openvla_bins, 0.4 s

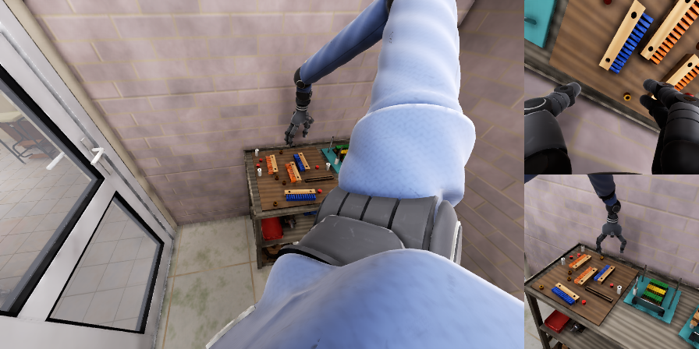R 212 -218 1055, 1 71 71, -80 43 -42, 105, tips 0 -65 177, 15 63 178, -15 63 178. Base. Head -46 44. Camera 735, 0 -71 -71

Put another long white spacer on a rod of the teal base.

38 140 145 128 103 102 178 128 128 128 128 128 128 128 128 128 128 128 128 128 128
